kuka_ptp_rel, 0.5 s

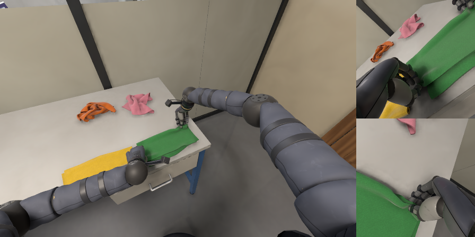R joints 81 16 -108 47 96 -53 21, 663 -125 827, -38 -1 -93, 90 21 -37, 2, tips 17 40 124, 24 58 126, 4 57 126, -12 51 122, -27 53 110. L joints 42 32 -80 113 -1 -87 88, 490 88 815, 19 3 -98, -97 -16 -19, 5, tips 17 -43 119, 21 -61 123, 4 -64 123, -13 -65 122, -28 -67 109. Torso joints 713. Base. Head -10 45. Camera 130 -14 1427, 70 -12 -71, -17 -98 0

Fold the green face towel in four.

R: GRIP(0.0)
L: PTP_REL {A1 -0.05, A2 -0.06, A3 -0.32, A4 -0.36, A5 -1.44, A6 0.31, A7 0.27}
L: GRIP(18.2)
L: SET_thumb({thumb_x -0.7, thumb_y 10.0, thumb_z 3.4})
L: SET_index({index_x 0.0, index_y -3.1, index_z 1.2})
L: SET_middle({middle_x 0.0, middle_y 0.1, middle_z 2.1})
L: SET_ring({ring_x 0.0, ring_y -1.6, ring_z 0.0})
L: SET_little({little_x -0.1, little_y -1.1, little_z 0.0})
